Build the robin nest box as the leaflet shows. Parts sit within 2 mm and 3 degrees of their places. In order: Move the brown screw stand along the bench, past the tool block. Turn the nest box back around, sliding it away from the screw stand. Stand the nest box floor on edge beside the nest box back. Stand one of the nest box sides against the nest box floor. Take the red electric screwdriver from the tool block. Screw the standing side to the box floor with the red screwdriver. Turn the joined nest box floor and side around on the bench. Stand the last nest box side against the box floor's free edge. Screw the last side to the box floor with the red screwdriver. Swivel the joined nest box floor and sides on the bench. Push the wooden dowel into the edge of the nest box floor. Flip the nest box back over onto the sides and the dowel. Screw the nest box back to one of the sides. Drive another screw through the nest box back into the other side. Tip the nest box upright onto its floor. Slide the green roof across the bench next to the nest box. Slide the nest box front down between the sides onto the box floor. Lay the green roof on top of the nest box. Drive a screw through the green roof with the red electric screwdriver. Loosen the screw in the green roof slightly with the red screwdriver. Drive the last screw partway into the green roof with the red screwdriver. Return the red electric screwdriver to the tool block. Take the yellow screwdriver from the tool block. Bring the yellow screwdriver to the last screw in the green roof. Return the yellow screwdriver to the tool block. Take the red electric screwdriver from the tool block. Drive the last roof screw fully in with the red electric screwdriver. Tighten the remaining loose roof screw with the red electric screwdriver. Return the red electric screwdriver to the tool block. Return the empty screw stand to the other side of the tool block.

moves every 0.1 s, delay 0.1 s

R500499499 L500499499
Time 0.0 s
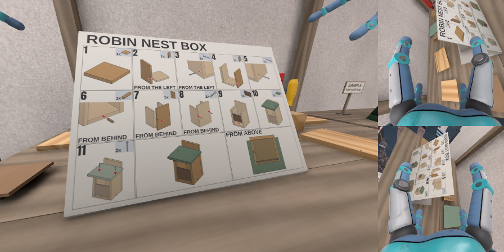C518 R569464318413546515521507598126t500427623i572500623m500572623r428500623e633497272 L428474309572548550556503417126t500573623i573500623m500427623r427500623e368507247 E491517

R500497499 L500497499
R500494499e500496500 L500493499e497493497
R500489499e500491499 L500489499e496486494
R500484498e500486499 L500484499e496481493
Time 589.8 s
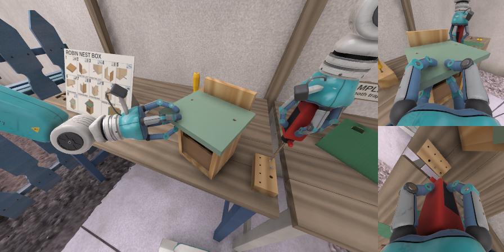C542 R567554306499600500538500593034t500475622i522500622m500523622r474500622e620483258 L493551311597501524518430431017t500518622i519500622m500487622r487500622e386503292 E512542

R500501499m503453450 Li455498439m501545443r543498441
R500501499m503453450 Lt500469477i455498439m501545443r543498441
R500500499m503453451 Li455498439m501545443r543498441
R500498499m503453451 Li455498439m501545443r543498441
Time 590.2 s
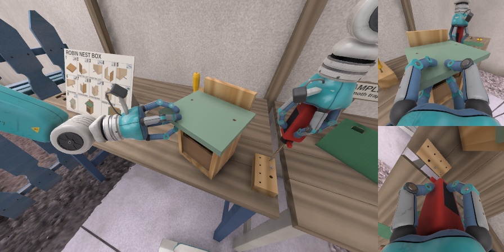C542 R567555306499600500538500593034t500475622i522500622m500523622r474500622e620484258 L493551311597501524518430431017t500518622i519500622m500487622r487500622e386503292 E512542

Rm503453451 Li455498439m501545443r543498441
Rm503453450 Li455498440m501545443r543498441
Rm503453451 Li455498440m501545443r543498441
Rm503453451 Li455498440r543498441
Rm503453451 Lt500469478i455498439m501545443r543498441
Rm503453450 Li455498439m501545443r543498441
R499498499500507500500m503453450 Li455498439m501545443r543498441
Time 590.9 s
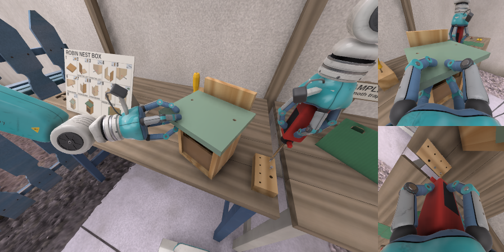C542 R567555306499600500538500593034t500475622i522500622m500523622r474500622e620484258 L493551311597501524518430431017t500518622i519500622m500487622r487500622e386503292 E512542

R499499499500515500500m503453451 Li455498439m501545443r543498441
R500500499500519500500m503453451 Li455498439m501545443r543498441
R500500499500519500500m503453451 Li455498439m501545443r543498441
R500500500499519500500m503453451 Li455498439m501545443r543498441
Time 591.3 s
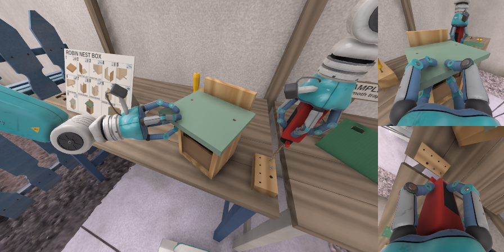C542 R567555306499600500559500581034t500476622i522500622m500523622r474500622e620485258 L493551311597501524518430431017t500518622i519500622m500487622r487500622e386503292 E512542

R500500500499519500500m503453451 Li455498439m501545443r543498441
R500500499500520500500m503453451 Li455498438m501545443r543498441
R501500499500520500500m503453451 Li455498439m501545443r543498441
R501500499500519500500m503453451 L500498499i455498439m501545443r543498441
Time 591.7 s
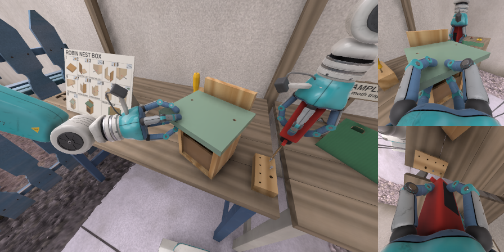C542 R567555306499600500580501560034t500475622i522500622m500523622r474500622e619486257 L493551311597501524518430431017t500518622i519500622m500487622r487500622e386503292 E512542

R501500499500519500500m503453451 Li455498438m501545443r543498440
R500500499500520500500m503453451 Li455498438m501545443r543498440
R500499500499520500500m503453451 Li455498439m501545444r543498441
R501500500499519500500m503453451 Li455498439m501545444r543498441
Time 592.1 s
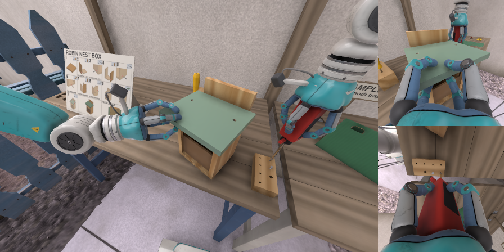C542 R567555307499600500594501535034t500475622i522500622m500523622r475500622e619487257 L493551311597502524518430431017t500518622i519500622m500487622r487500622e386503292 E512542

R501500499500518500500m503453451 Lt500469479i455498438m501545444r543498441
R501499499500512500500m503453451 Li455498438m501545444r543498441
R500499499500505500500m503453451 Li455498438m501545444r543498441
Rm503453451 Li455498437m501545444r543498440
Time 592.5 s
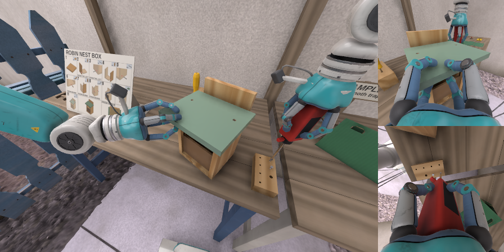C542 R568555307499600500598501517034t500475622i522500622m500523622r474500622e619487257 L493551311597501524518430431017t500518622i519500622m500487622r487500622e386503292 E512542

R500500499m503453451 Li455498437m501545444r543498440
R500499499m503453451 Li455498438m501545445r543498441
R500496499m503453451 Li455498437m501545445r543498440
R500492499m503453451 Li455498437m501545444r543498440
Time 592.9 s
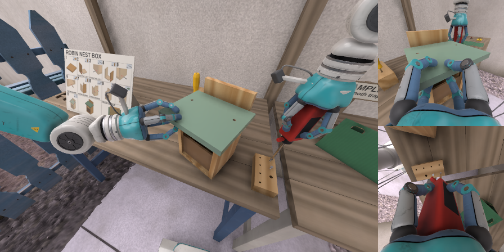C542 R568555306499600500598501517034t500475622i522500622m500523622r475500622e619487257 L493551311597501524518430431017t500518622i519500622m500487622r487500622e386503292 E512542

R500485500m503453450 Li455498438m501545444r543498441
R500479499m503453450 Li455498438m501545445r543497441
R500476499m503453450 Li455498438m501545445r543497441
R499477499m503453450 Li455498437m501545445r543497441
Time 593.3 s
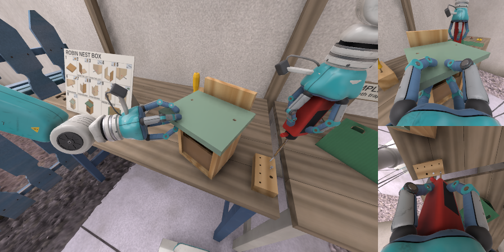C542 R568548306499600500598501518034t500475622i522500622m500523622r474500622e620484257 L493551311597501524518430431017t500518622i519500622m500487622r487500622e386503292 E512542

R500481499m503453450 Lt500470479i455498437m501545445r543497441
R500487499m503453450 Li455498437m501545445r543497441
R500493498m503453450 Li455498437m501545445r543497441
R499496499m503453450 Li455498437m501545445r543497441
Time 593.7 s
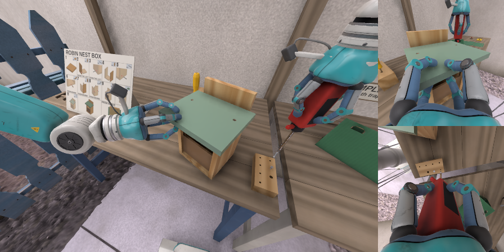C542 R568543307499600500598501518034t500475622i522500622m500523622r474500622e621481257 L493551311597501524518430431017t500518622i519500622m500487622r487500622e386503292 E512542

R499497499m503453450 Li455498437m501545445r542497441
Rm503453450 Li455498437m501545445r542497441
Rm503453450 Li455498437m501545445r542497441
R499492499m503453450 Li455498437m501545445r542497441
R498485499m503453450 Li455498437m501545445r542497441
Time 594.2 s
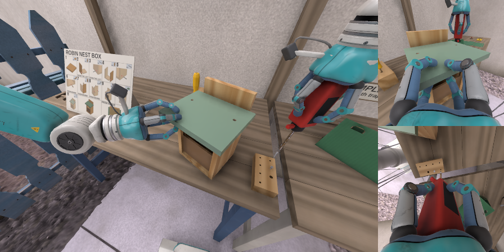C542 R568542307499600500598501518034t500475622i522500622m500523622r474500622e621481257 L493551311597501524518430431017t500518622i519500622m500487622r487500622e386503292 E512542

R497474499m503453450 Li455498437m501545445r542497441
R495464498m503453450 Li455498437m501545445r542497441
R494455498m503453450 Li455498437m501545445r542497441
R492449498m503453450 Li455498437m501545445r542497441
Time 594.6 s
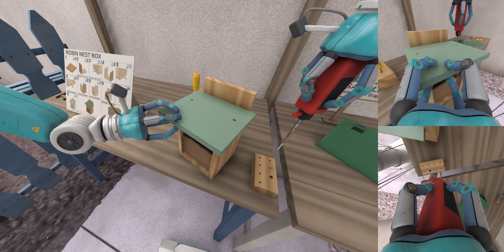C542 R566529306499600500598501518034t500475622i522500622m500523622r474500622e621474258 L493551311597501524518430431017t500518622i519500622m500487622r487500622e386503292 E512542

R489446498m503453450 Li455498437m501545445r542497441
R485446498m503453450 Li455498437m501545445r542497441
R481448498m503453450 Li455498437m501545445r542497441
R477451498m503453450 Li455498437m501545445r542497441
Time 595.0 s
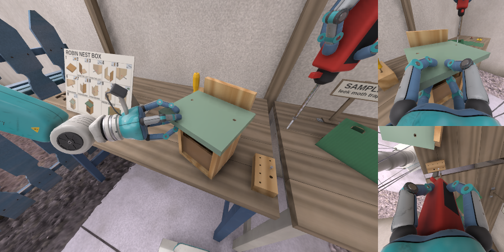C542 R561509306499600500598501517034t500475622i522500622m500523622r474500622e618466261 L493551311597501524518430431017t500518622i519500622m500487622r487500622e386503292 E512542

R470457497m503453450 Li455498437m501545445r542497441
R464465497m503453450e475476515 Li455498437m501545446r542497441
R458478497m503453450e473475514 Li455498437m501545445r542497440
R457491497500500501500m503453450e470483515 Li455498437m501545446r542497441
